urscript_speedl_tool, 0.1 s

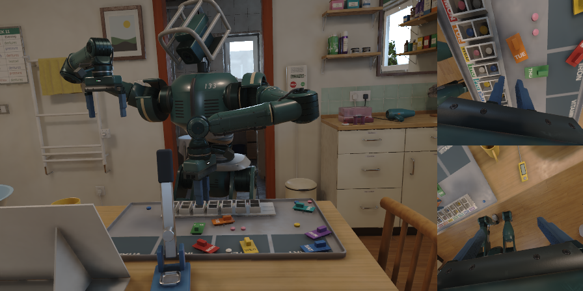R -370 79 1042, 0 100 0, -96 0 29, 110. L -62 322 862, 0 100 -1, -44 -1 -90, 24. Base. Camera 1191, -1 19 98, 100 5 0

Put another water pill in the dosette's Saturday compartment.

speedl(in_tool([0.000, 0.000, 0.000, 0.00, 0.00, 0.00]), a=5) # right
rq_move(0) # right
speedl(in_tool([0.254, 0.040, 0.020, 0.00, 0.00, 0.00]), a=5) # left
rq_move(199) # left
set_base([0.000, 0.000, 0.00])
